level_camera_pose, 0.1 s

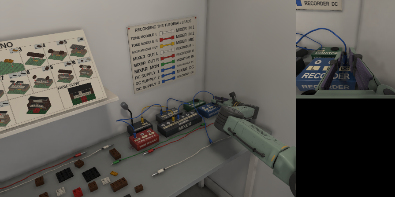R 376 633 1221, -54 9 84, 84 -2 54, 20. Base. Camera 706, -3 43 90, 100 8 0
R594658555446509584584498554020 B500500500

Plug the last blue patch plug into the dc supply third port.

R596656552
